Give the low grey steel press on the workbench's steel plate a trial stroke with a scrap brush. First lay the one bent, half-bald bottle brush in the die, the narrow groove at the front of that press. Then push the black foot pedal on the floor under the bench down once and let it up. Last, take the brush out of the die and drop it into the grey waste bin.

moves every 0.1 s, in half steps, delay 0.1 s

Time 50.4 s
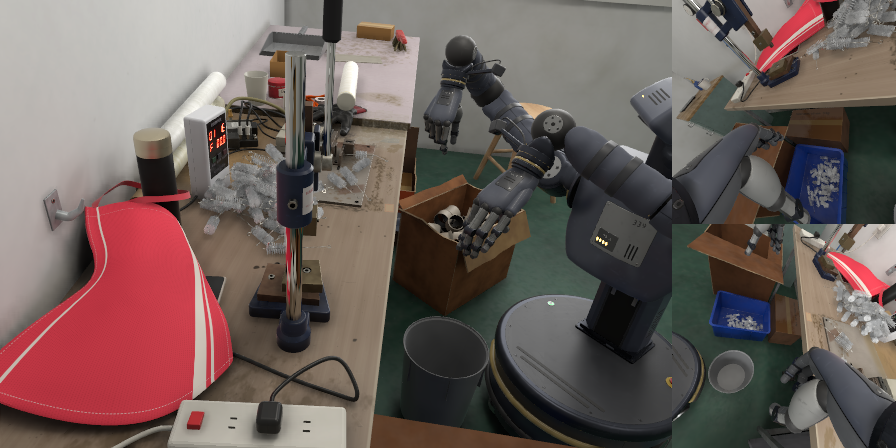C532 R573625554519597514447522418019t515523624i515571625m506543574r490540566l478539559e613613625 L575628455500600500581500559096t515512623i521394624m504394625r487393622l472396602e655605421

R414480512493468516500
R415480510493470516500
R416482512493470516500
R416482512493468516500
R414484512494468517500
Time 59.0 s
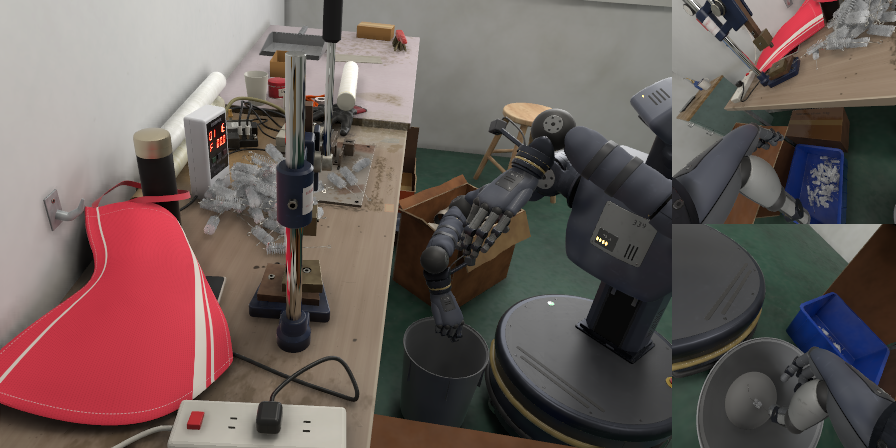C532 R589749520506597524536521409024t515520624i516574625m507544568r490542559l478541554e607699601 L575628455500600500581500559096t515512623i521394624m504394625r487393622l472396602e655605421

Rm499500505r500500504l500500502
Rr500500502l500500502
R500496500r500500502
R500480500r500500502
R500458500l501500501
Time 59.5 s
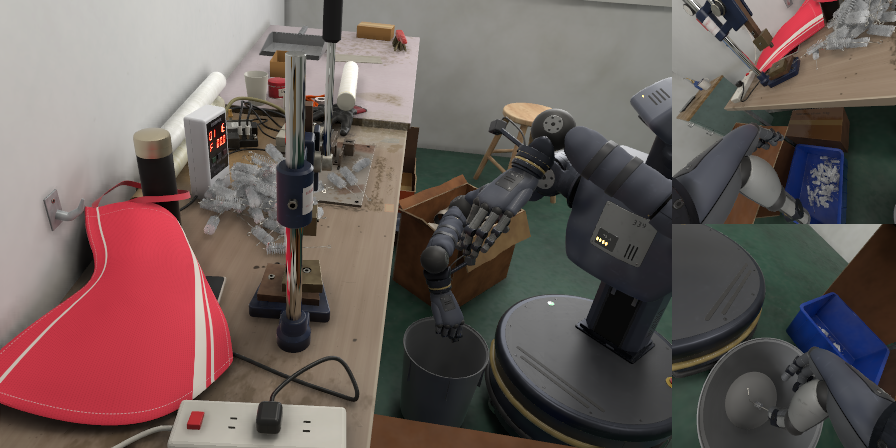C532 R589748520506597524536521409026t515518624i515575625m506543574r490541564l478540558e607699601 L575628455500600500581500559096t515512623i521394624m504394625r487393622l472396602e655605421

R500436500r500499501l501500501
R500422500r500499501
R500418500l500499501
R500424500
R500440500
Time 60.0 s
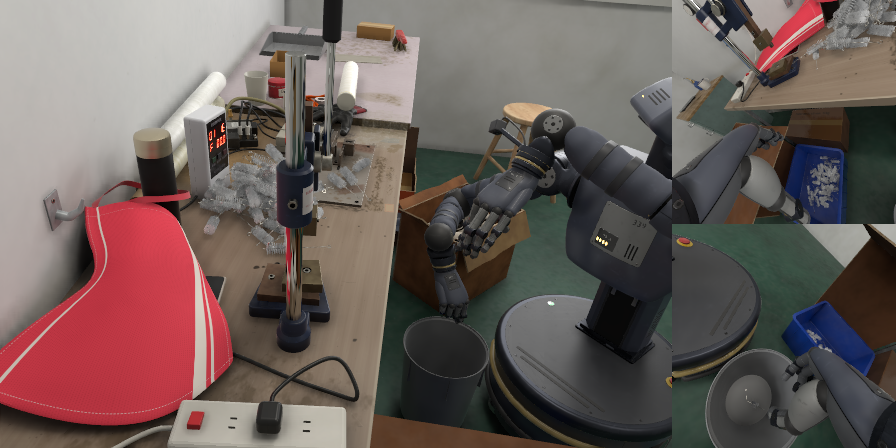C532 R589729520506597524536521409026t515518624i515575625m506543574r490540566l479539559e602694602 L575628455500600500581500559096t515512623i521394624m504394625r487393622l472396602e655605421

R501458498e488496492
R500480500
R500494500
hold
hold
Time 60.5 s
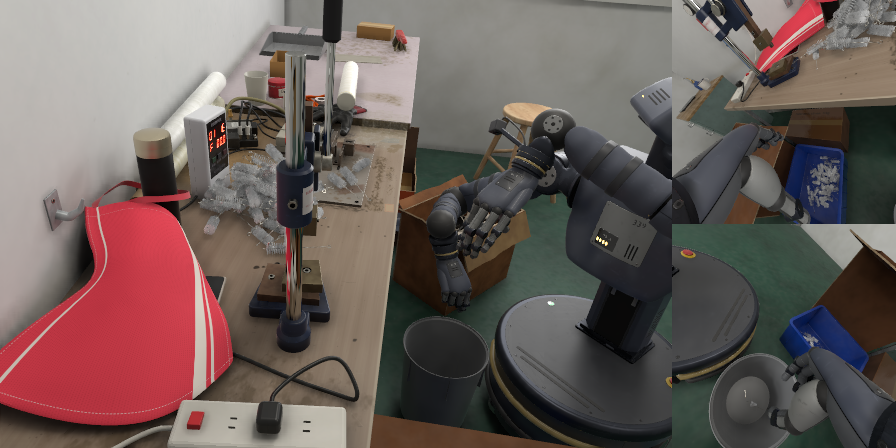C532 R589721520506597524536521409026t515518624i515575625m506543574r490540566l478539559e599692601 L575628455500600500581500559096t515512623i521394624m504394625r487393622l472396602e655605421

hold
hold
hold
hold
hold
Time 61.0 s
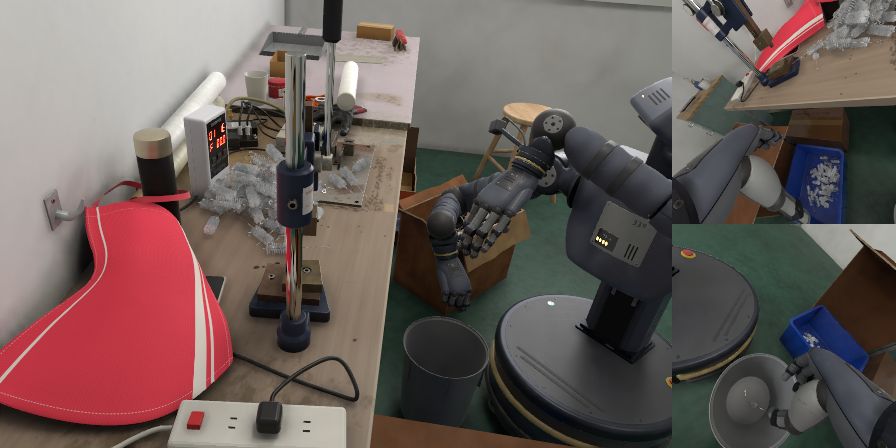C532 R589722520506597524536521409026t515518624i515575625m506543574r490540566l478539559e599692601 L575628455500600500581500559096t515512623i521394624m504394625r487393622l472396602e655605421

done
